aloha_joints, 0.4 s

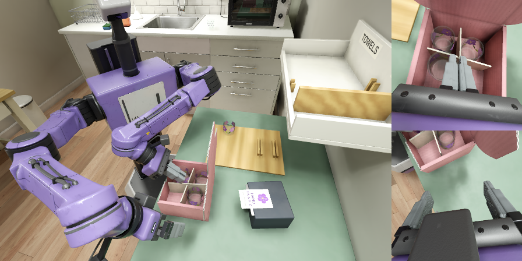R joints 110 30 82 52 -12 -119 -53, 615 -179 948, -9 42 -90, 87 47 14, 94. L joints 111 -9 78 82 26 139 75, 487 -55 869, 51 49 -71, 70 -72 0, 6. Torso joints 558. Base. Camera 838 -204 1418, -62 39 -68, 58 82 -6
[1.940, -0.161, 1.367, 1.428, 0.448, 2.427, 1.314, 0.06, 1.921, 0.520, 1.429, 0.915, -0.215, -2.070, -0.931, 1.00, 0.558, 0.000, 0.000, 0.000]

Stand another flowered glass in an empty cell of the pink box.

[1.912, -0.140, 1.357, 1.482, 0.432, 2.427, 1.357, 0.00, 1.921, 0.519, 1.429, 0.914, -0.215, -2.070, -0.931, 1.00, 0.558, 0.000, 0.000, 0.000]
